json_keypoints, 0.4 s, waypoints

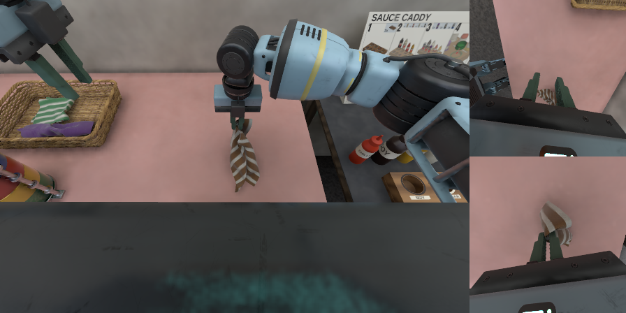R 495 -6 940, 0 1 -100, 1 -100 -1, 9. L 417 275 1142, 0 0 -100, 99 -16 0, 31. Base. Head 0 60. Camera 150 0 1355, 50 0 -87, 0 -100 0
{"right": {"points": [495.4, -6.6, 1060.2, 494.6, 8.4, 940.2, 494.9, -20.2, 940.1]}, "left": {"points": [417.4, 275.2, 1261.6, 442.4, 271.1, 1141.6, 391.7, 279.4, 1141.7]}, "base": [0.0, 0.0, 0.000], "head": [0.002, 1.048]}

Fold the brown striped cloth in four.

{"right": {"points": [531.0, -6.2, 1024.0, 531.6, 8.3, 904.1, 531.3, -18.8, 903.9]}, "left": {"points": [417.1, 275.3, 1261.0, 442.1, 271.2, 1141.0, 391.4, 279.5, 1141.1]}, "base": [-0.1, -0.1, 0.000]}
